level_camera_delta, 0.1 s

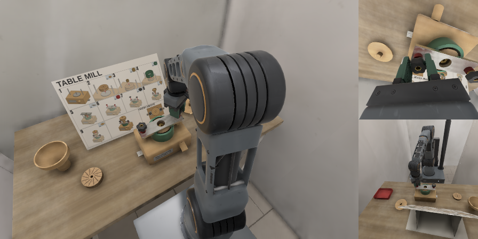R -7 497 466, 0 100 0, -52 0 -85, 31. Base. Camera 662, 0 76 65, 100 0 0

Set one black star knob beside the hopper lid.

R500499500500450500469 B500500500
